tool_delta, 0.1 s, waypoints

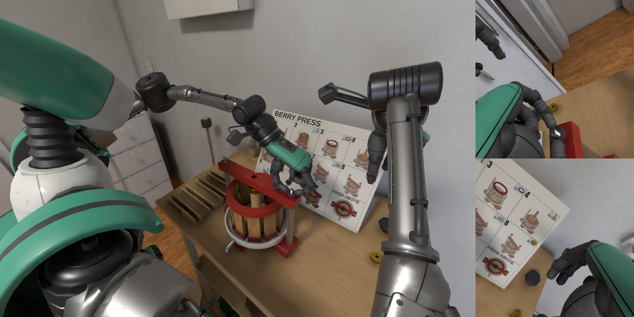R 259 288 358, 0 100 0, 70 0 71, 44, tips 15 17 125, 24 76 126, 6 77 126, -10 40 66, -21 39 60. L 96 363 386, 2 99 -10, -86 7 50, 7, tips 18 -31 107, 18 -61 109, 6 -45 63, -10 -43 56, -22 -42 51. Base. Camera 580, -5 54 84, 100 10 0

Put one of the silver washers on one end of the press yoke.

R500500499500500500501t500500500i500500500m500500500l500500500 L500500503500500500504t500503500i500497500m500500500r501501500l501501500 B500500500
